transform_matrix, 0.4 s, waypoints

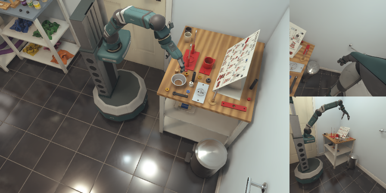R 589 -331 1205, 0 1 -100, 83 -56 0, 96, tips 15 -12 123, 23 105 124, 6 106 125. Base. Camera 694 -1070 2125, -19 48 -86, 96 28 -6
matrix: 0.560 0.828 0.004 0.589 0.828 -0.560 0.006 -0.331 0.008 0.000 -1.000 1.205; gripper: 0.096; thumb: 0.015 -0.012 0.123; index: 0.023 0.105 0.124; middle: 0.006 0.106 0.125
base: 0.000 0.000 0.000

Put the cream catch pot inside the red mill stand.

matrix: 0.560 0.828 0.004 0.589 0.828 -0.560 0.006 -0.313 0.008 0.000 -1.000 1.199; gripper: 0.083; thumb: 0.015 -0.003 0.124; index: 0.024 0.097 0.125; middle: 0.006 0.094 0.125
